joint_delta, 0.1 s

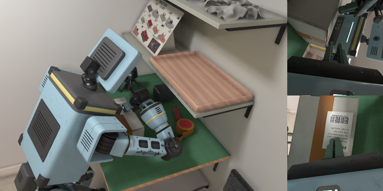R joints 95 26 -54 130 -93 86 -2, 352 7 961, -7 58 -81, 99 13 1, 3. L joints 89 36 -52 78 -30 115 16, 429 175 978, -82 -57 -9, -2 -14 99, 13. Torso joints 353. Base. Camera -289 -912 1861, 52 63 -58, 80 -60 7

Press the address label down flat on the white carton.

R501498497498499503502503 L500502503503499499497500 B500500500
